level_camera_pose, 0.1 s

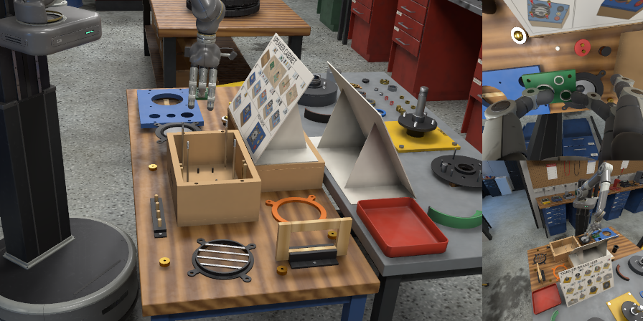R -97 723 1824, -6 100 -1, 4 -1 -100, 28, tips 0 -27 158, 30 96 176, 0 24 160, -30 102 174. Base. Camera 1694, 2 47 88, 100 -5 0
R476681706494600499504499400028t500500500i500500500m500500500r500500500 B500500500

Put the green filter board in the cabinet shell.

R476676691494600498504499400013t500510495i500501499m500485493
